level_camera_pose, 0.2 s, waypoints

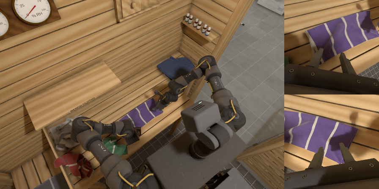R 125 1104 591, -42 90 13, 38 5 92, 47. L -43 1102 411, -1 82 57, 100 -1 4, 49. Base. Camera 1189, 2 85 53, 100 -2 0
R531776398458590513538505592047 L489776353499582557600499504049 B500500500

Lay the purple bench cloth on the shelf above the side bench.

R524775399468594513550506586048 L493775356491582556599499517049
